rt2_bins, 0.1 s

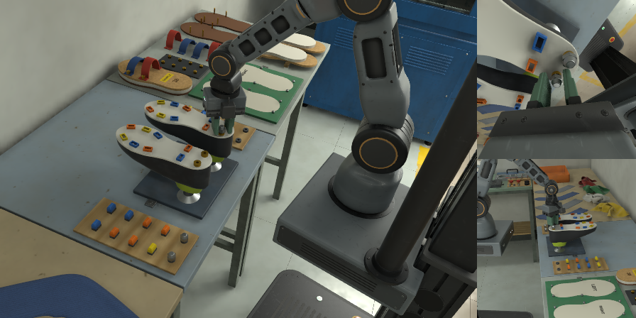R 431 56 171, 0 0 -100, -66 -75 0, 24. Base. Camera -41 811 830, 36 -67 -65, -83 -55 10

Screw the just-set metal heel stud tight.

0 128 128 128 128 128 128 255 128 128 128
